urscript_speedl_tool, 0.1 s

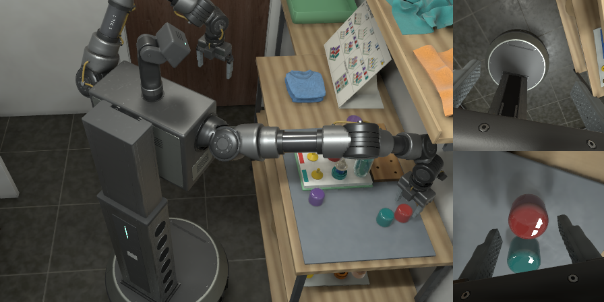R 641 1382 936, 0 100 0, 56 0 -83, 68. L -16 1172 1376, 0 100 0, 85 0 -52, 110. Base. Camera 1458, 2 76 64, 100 -2 0

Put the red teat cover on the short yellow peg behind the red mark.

speedl(in_tool([0.006, 0.000, 0.090, 0.00, 0.00, 0.00]), a=5) # right
rq_move(96) # right
speedl(in_tool([0.000, 0.000, 0.000, 0.00, 0.00, 0.00]), a=5) # left
rq_move(0) # left
set_base([0.000, 0.000, 0.00])
